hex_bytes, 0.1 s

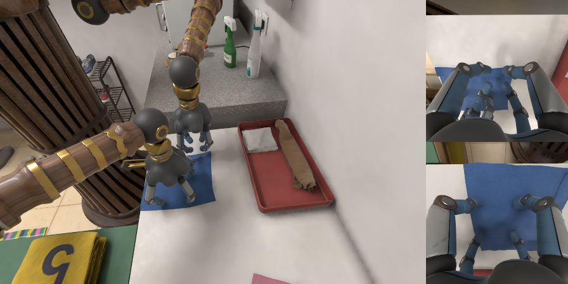R -156 580 330, 0 100 0, 64 0 77, 100, tips 0 -60 178, 60 0 179, 1 60 179, -60 0 179. L -89 535 488, 0 100 1, 64 0 77, 40, tips 0 30 179, 30 0 179, 0 -30 179, -29 0 179. Base. Camera 1419, -4 74 68, 100 5 0

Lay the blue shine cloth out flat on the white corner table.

8008008008008008007A88008008008008008008008008008008008008008008007FF8027D5CB3800800800800800800800800800800800800800800800
